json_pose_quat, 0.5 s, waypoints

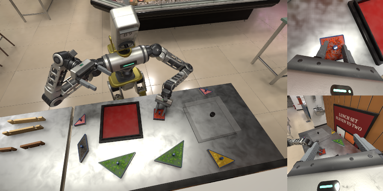R 341 -193 1307, 72 64 -26, 69 -69 20, 110. L 412 100 905, 39 -48 -79, -78 -63 0, 44. Base. Camera 811 -177 1782, -54 22 -81, 39 92 -1
{"right": {"position": [0.341, -0.193, 1.307], "rotation": [0.155, -0.708, -0.359, -0.588], "gripper": 0.110}, "left": {"position": [0.412, 0.100, 0.905], "rotation": [0.140, 0.853, -0.408, 0.294], "gripper": 0.044}, "base": [0.000, 0.000, 0.000]}

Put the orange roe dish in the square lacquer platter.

{"right": {"position": [0.342, -0.192, 1.307]}, "left": {"gripper": 0.000}, "base": [-0.001, 0.000, 0.000]}
